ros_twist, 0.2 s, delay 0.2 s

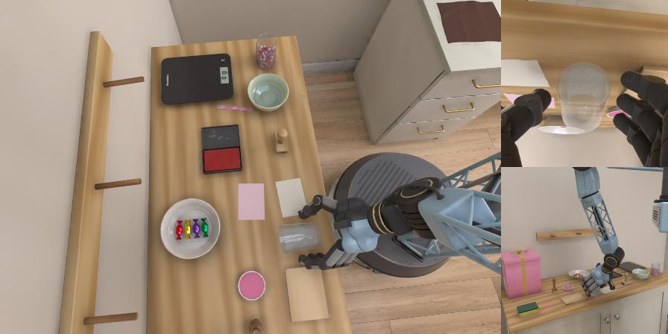R 315 513 50, 41 44 -80, -73 68 0, 82, tips 0 -54 176, 30 52 178, 0 51 178, -30 51 178. Camera 376 666 777, 21 -25 -94, -77 -63 0

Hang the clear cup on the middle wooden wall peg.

twist: {linear: {x: -0.009, y: -0.014, z: -0.001}, angular: {x: 0.49, y: -0.44, z: 0.01}}
gripper: {position: 0.072}
thumb: {thumb_x: 0.000, thumb_y: 0.023, thumb_z: 0.000}
index: {index_x: 0.000, index_y: -0.020, index_z: 0.000}
middle: {middle_x: 0.000, middle_y: -0.020, middle_z: 0.000}
ring: {ring_x: 0.000, ring_y: -0.020, ring_z: 0.000}
